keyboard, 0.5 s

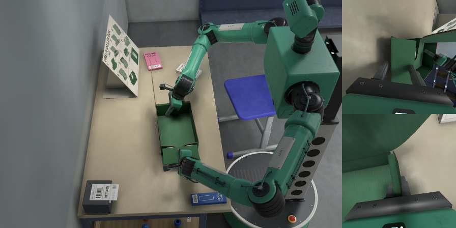R -56 1419 1321, -42 90 -4, -10 0 99, 13. L 1 1389 1003, -23 66 71, 8 -72 69, 59. Base. Camera 1441, -2 74 68, 100 3 0

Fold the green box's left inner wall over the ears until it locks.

R> x4 L> a8 r46 w48 k6 q1 l1 z7
